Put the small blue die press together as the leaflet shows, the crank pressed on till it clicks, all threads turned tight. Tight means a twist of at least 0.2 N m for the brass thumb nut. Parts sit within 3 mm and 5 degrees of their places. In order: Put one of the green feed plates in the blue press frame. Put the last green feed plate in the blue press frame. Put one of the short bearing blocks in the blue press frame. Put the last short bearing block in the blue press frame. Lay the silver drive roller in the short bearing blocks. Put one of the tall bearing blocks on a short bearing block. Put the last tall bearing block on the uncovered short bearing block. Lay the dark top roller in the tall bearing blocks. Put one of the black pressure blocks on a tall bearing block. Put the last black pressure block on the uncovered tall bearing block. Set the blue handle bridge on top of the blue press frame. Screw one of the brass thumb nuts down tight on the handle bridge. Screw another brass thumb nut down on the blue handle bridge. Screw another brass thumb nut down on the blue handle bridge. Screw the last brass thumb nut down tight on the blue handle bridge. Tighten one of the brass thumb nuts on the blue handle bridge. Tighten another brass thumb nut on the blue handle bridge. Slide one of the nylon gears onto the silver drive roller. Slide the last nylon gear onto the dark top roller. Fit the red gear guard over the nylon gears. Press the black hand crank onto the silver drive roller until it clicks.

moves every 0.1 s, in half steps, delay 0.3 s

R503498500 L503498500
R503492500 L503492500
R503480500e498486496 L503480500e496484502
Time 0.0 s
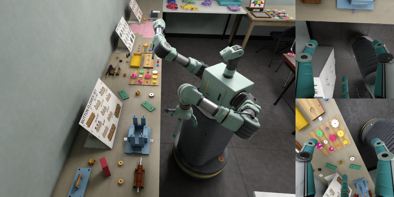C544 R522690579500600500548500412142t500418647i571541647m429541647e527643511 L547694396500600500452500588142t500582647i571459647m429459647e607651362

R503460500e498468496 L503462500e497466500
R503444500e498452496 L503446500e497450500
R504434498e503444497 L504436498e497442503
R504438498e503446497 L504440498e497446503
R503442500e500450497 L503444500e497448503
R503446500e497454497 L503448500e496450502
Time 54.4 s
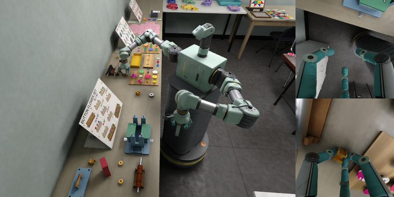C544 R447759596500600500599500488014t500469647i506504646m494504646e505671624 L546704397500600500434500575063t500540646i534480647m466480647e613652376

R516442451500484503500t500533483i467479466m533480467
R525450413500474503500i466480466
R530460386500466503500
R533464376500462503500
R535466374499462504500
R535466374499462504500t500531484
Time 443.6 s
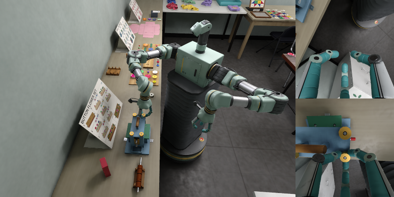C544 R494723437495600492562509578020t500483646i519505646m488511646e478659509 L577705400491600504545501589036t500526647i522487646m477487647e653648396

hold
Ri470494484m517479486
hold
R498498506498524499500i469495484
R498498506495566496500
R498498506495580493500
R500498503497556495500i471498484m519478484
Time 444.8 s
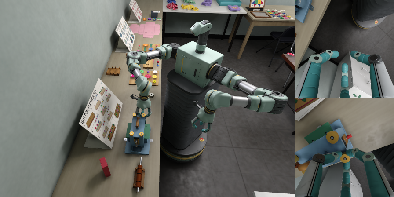C544 R494723437496600492588508547018t500484645i517502645m487513646e477661510 L577704400491600504545501589036t500526647i522487646m477487647e653648396

Ri470506485m515470483
R503498503498524499500
R503498503495566496500
R503498503497580495500
R502498501497558497500
R502498501498526499500
hold
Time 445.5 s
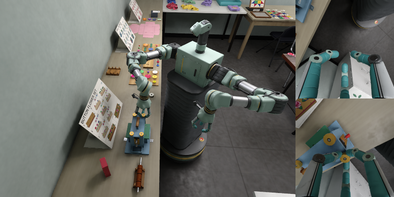C544 R494723437495600492597506522018t500484645i517502645m487513646e477662510 L577704400491600504545501589036t500526647i522487646m477487647e653648396

hold
R503498500498546496500t501517491i471508487
R503498500495580493500
R503498500497576495500
R504498501497542497500
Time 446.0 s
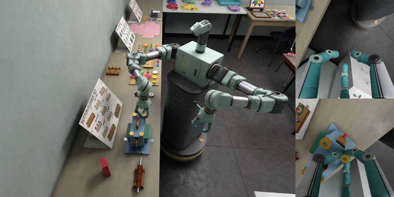C544 R494723437495600492600505506019t500484645i517501644m487514646e477663510 L577704400491600504545501589036t500526647i522487646m477487647e653648396

R504498501498516499500
R503496500t501517490m514467482
hold
hold
Rt501509496i486502495m512484492
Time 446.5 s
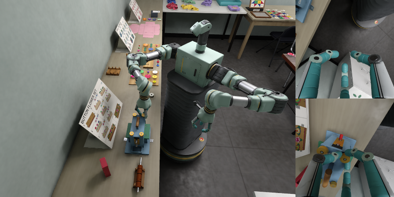C544 R494723438495600492596503473019t500484645i516499644m487516646e477664510 L577704400491600504545501589036t500526647i522487646m477487647e653648396

Rt500500501i500500501m501500500
Rt500499500i501501500m499501500
Rt500498500i502503500m496501500
Rt500497499i502504499m495501500
Rt500494500i505507500m493500500
Rt500493500i506509501m493498500
Rt500495501i503514503m494496501
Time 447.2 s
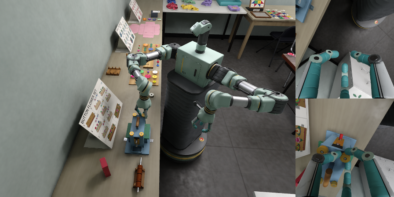C544 R494723437495600492596503472024t500481646i519498644m486518646e477664510 L577705400491600504545500589036t500526647i522487646m477487647e653648396

Ri500510502
Ri499505501m498497500
hold
R500496503
hold
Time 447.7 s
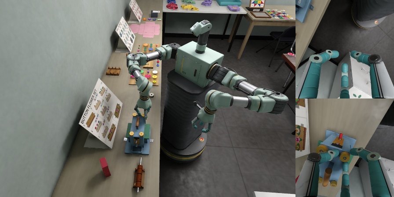C544 R494723437495600492596502472036t500474646i523513646m478514647e477664510 L577704400491600504545501589036t500526647i522487646m477487647e653648396

Ri499500500
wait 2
R500486503
R497470503500498500500
R488462505500486500500
R471470506500464497500
R452482506500446497500
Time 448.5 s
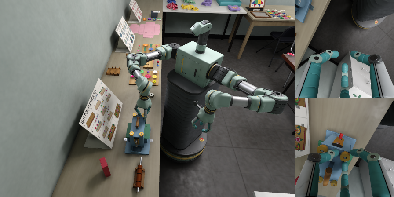C544 R494722437495600492596503472036t500474647i522513646m478513646e477664510 L577705400491600504545501589036t500526647i522487646m477487647e653648396

R444494507498436496500
R442500508498436496500
R448502508500440497500
R461504506500454497500
R475508505500470500500
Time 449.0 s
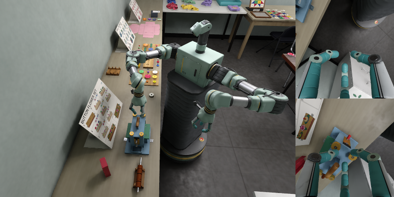C544 R484717438501600491600500510036t500474647i522513646m478513646e475660513 L577704400491600504545501589036t500526647i522487646m477487647e653648396

R489514504500484500500
R495518503
R499518504
R500516503
R502510504
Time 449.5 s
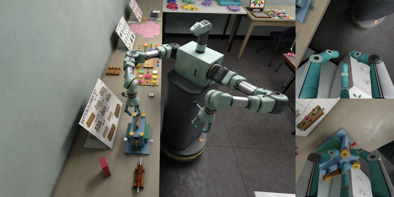C544 R479720438504600492595499532036t500474647i522513646m478513646e474661514 L577705400491600504545501589036t500526647i522487646m477487647e653648396

R500504503
hold
hold
hold
Rt500504500i497499500m503498500
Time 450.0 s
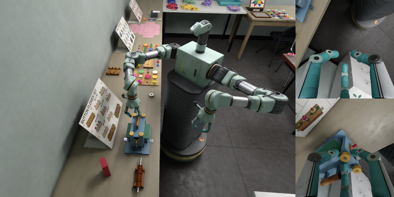C544 R479723438504600492594499533036t500474647i522513646m478513646e474663514 L577704400491600504545501589036t500526647i522487646m477487647e653648396

Rt500505500i496498500m504498500
Rt500505500
Rt500505500i496498500m504498500
Rt500505500i497498500m504498500
Rt500505500i496498500m504498500
Rt500505500i501500500m499500500
Rt500504498i494496497m506496497
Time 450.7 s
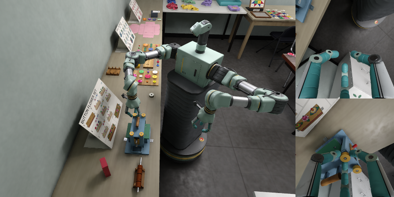C544 R479723438504600492595499533024t500481647i518511647m482511647e474663514 L577704400491600504545501589036t500526647i522487646m477487647e653648396

Rt500509495i487492493m513492493
Rt500513492i481489489m519489489
Rt500513493i482490490m518490490
Ri483490491m517491491
hold
R502496504498502499500
R502496504498506499500
R502498504500530497500
R502498504501556496500
